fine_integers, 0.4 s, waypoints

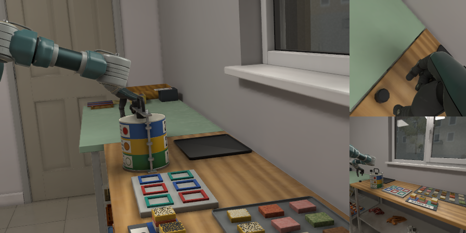R 634 -75 940, 0 0 -100, 89 -45 0, 31, tips 15 15 125, 15 79 126, 6 44 74, -10 40 66, -21 39 60. Base. Camera -594 -1382 1272, 74 65 -18, 65 -76 -7
63352,-7477,93976,26761,16450,-90,3133,1514,1500,12472,1492,7869,12557,578,4396,7383,-1002,3990,6612,-2125,3890,5979,0,0,0

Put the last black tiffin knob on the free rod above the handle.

63942,-6737,88919,26903,16132,51,3153,1525,1476,12472,1481,7869,12553,573,4398,7395,-1010,3998,6584,-2095,3883,5987,5,4,-1
